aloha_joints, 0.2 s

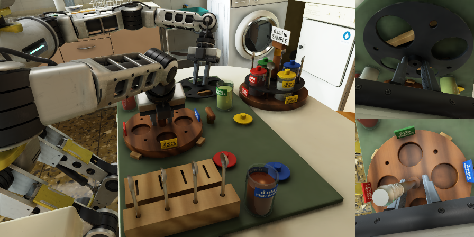R joints 103 43 -109 106 -63 57 -49, 416 -81 56, -8 46 -88, 98 18 1, 32. L joints 93 26 -105 47 -51 88 -103, 553 172 46, -23 -41 -88, 87 -50 0, 27. Torso joints 263. Base. Camera 464 -627 400, -1 85 -53, 100 -5 -8
[1.623, 0.455, -1.828, 0.819, -0.892, 1.529, -1.795, 0.25, 1.790, 0.752, -1.905, 1.843, -1.098, 0.997, -0.850, 0.29, 0.263, 0.000, 0.000, 0.000]

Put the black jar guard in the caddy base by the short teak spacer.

[1.625, 0.455, -1.828, 0.820, -0.892, 1.530, -1.794, 0.15, 1.793, 0.754, -1.903, 1.842, -1.095, 1.001, -0.851, 0.29, 0.263, 0.000, 0.000, 0.000]
